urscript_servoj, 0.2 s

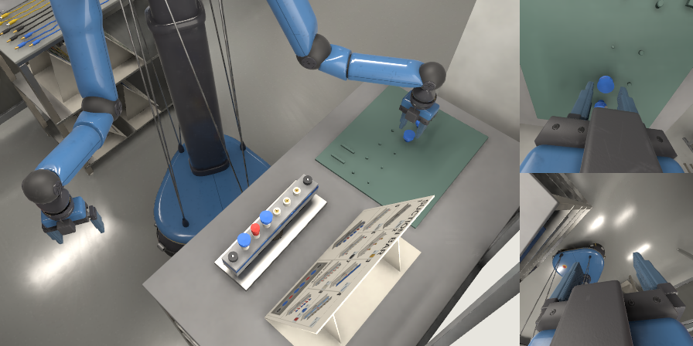R joints 24 9 105 0 -114 -24, 445 -378 144, 0 0 -100, 0 -100 0, 94. L joints 56 18 78 0 -96 -114, 343 603 66, 0 0 -100, -85 -53 0, 46. Torso joints 743. Base. Camera 1078 -38 1207, -53 12 -84, 27 96 -4
servoj([0.4186, 0.1561, 1.8266, 0.0019, -1.9813, -0.4178]) # right
rq_move(0) # right
servoj([0.9722, 0.3186, 1.3541, -0.0042, -1.6711, -1.9825]) # left
rq_move(131) # left
set_torso([0.743])
set_base([0.000, 0.000, 0.0000])

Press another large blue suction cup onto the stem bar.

servoj([0.9720, 0.3195, 1.3176, -0.0042, -1.6352, -1.9821]) # left
set_base([0.000, 0.000, -0.0001])
